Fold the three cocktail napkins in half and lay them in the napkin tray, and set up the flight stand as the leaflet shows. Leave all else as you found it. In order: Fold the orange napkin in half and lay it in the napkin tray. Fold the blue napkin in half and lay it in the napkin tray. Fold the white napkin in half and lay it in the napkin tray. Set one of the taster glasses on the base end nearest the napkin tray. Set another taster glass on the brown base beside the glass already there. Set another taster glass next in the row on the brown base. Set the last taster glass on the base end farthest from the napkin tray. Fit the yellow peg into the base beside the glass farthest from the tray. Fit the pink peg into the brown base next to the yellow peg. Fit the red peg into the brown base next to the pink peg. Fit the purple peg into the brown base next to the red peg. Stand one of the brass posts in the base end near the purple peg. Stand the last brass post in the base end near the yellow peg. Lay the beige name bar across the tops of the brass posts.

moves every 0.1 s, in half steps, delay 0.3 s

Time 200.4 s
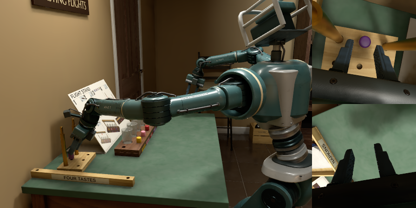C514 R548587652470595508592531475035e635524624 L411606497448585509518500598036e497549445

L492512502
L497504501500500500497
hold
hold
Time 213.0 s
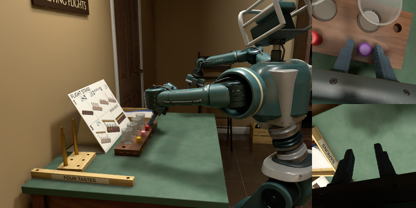C514 R548587652470595508592531475035e635523624 L486608589448585511519499598034e496556511

L528452494
L524460496
L514478497
hold
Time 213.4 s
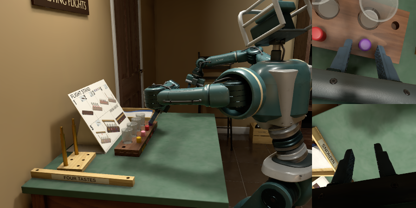C514 R548587652470595508592531475035e635523624 L489604588448585511519499598040e496554511

hold
hold
hold
L490498463498500499500
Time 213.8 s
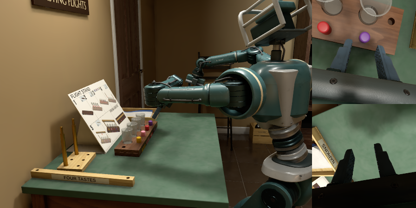C514 R548587652470595508592531475035e635523624 L492598587448585511519499598040e496552511

L481496425498500496500
L473494403499500494500e469488407
L475494404499500494500e475490404
L476492407499500494500e482494404
L477492408497500493500e488496403
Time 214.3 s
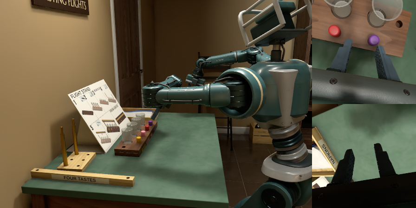C514 R548587652470595508592531475035e635524624 L490598577449586510519500598040e491551500

L477494405497500493500e495494402
L476494407499498494500e501490401
L477494405499498494500
L476494407499500494500
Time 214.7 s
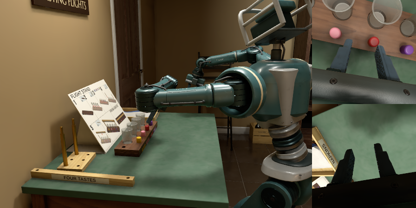C514 R548587652470595508592531475035e635523624 L485596560453588510519500598040e489550484

L476490407499500494500
L477494405497500493500
L477494405
L474494410499500494500
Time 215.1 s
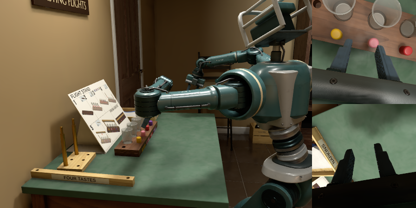C514 R548587652470595508592531475035e635524624 L481595541456589509519500598040e490549463

L460494421498498492500
L443494433498496492500
L434496440498494492500
L434496440498494492500
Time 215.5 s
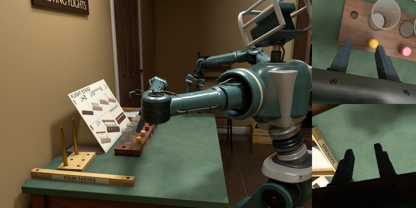C514 R548587651470595508592531475035e635524624 L475593519460591508519500598040e500547439

L434496440498494492500
L434496440500496493500
L434496440500496493500
L434496440498496492500
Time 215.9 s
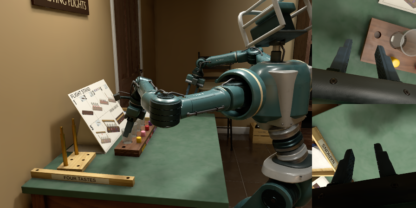C514 R548587652470595508592531475035e635524624 L463593507465594505516500599040e504547433

L434496440498494492500
L433496444498494492500
L429498463499494494500
L425500484499496497500
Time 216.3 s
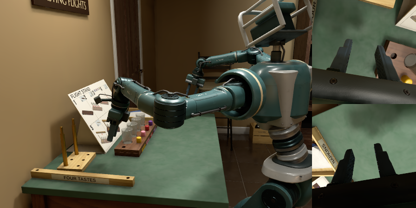C514 R548587652470595508592531475035e635524624 L448592493472596503512500599040e506546431

L422500496499496497500e465500551
L422500496500496496500e461498558
L421500495499494497500e463496567
Re501498498 L425500495499494497500e465498570
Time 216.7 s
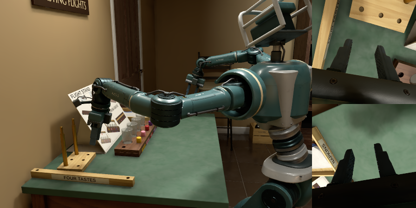C514 R548587652470595508592531475035e635524624 L433591486476597502509500600040e501547438

L452500501
hold
L497498501
hold
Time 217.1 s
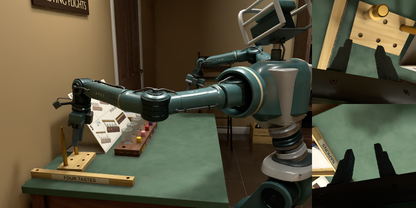C514 R548587652470595508592531475035e635523624 L418591484480598501505500600040e494546450

hold
hold
hold
L488504500500500500497
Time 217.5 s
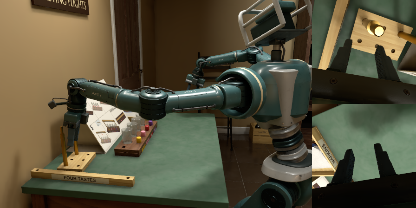C514 R548587651470595508592531475035e635523624 L417591485479598501505500600040e494546451

L476506501497500501500
L469508504
L469508504499500502497
L470508503499500502500
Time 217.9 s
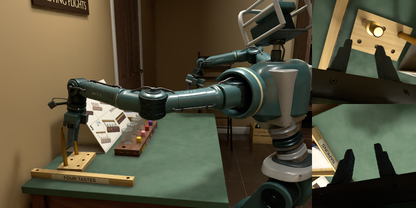C514 R548587651470595508592531475035e635523624 L415592485479598501505500600037e493546453

L473506502
L483504501499500502500
hold
hold
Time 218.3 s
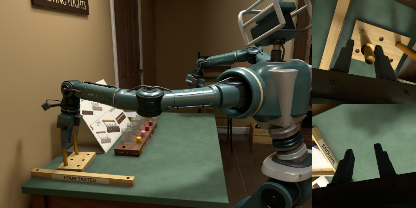C514 R548587651470595508592531475035e635523624 L410593485479598500505501600034e491546460

hold
L500500500500500500466
hold
hold
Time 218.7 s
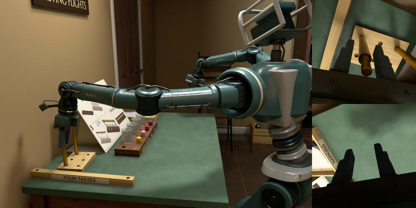C514 R548587651470595508592531475035e635523624 L407594485478598499505502600034e490546463

hold
hold
hold
hold
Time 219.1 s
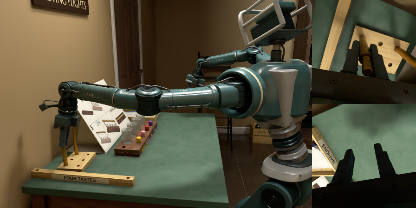C514 R548587652470595508592531475035e635523624 L407594485478598499505502600016e490546463

hold
L500494500
L500488500
L500480500
L499476502
L499472502
L502472501
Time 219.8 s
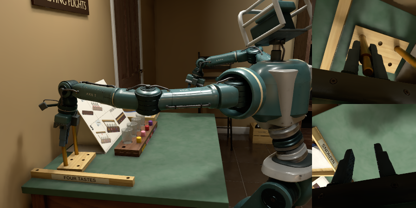C514 R548587652470595508592531475035e635523624 L407592485478598499505502600015e490546463

hold
L500494500
hold
hold
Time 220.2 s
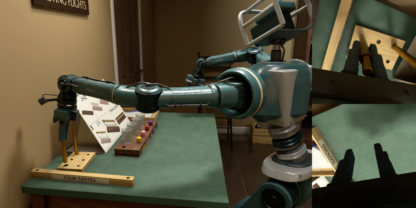C514 R548587652470595508592531475035e635523624 L407587485478598499505502600015e490544464

L526486500500504500500
L552472500500510500500
L567464495500514500500
L567466495500514500500
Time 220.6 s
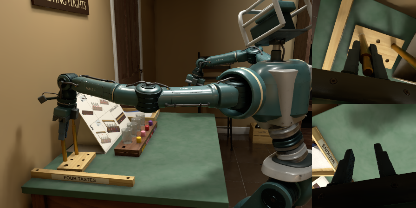C514 R548587652470595508592531475035e635523624 L407587485478598499505502600015e490544464

L566468496500512500500
L566466501501514498500
L566468523501516498500
L566472546499518497500
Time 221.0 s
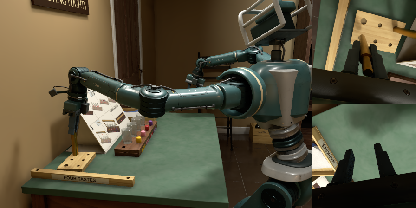C514 R548587651470595508592531475035e635523624 L419581485477597501513502599015e495544449

L565474562498518499500
L564472564500518500500
L565472562500518500500
L566474560499518497500
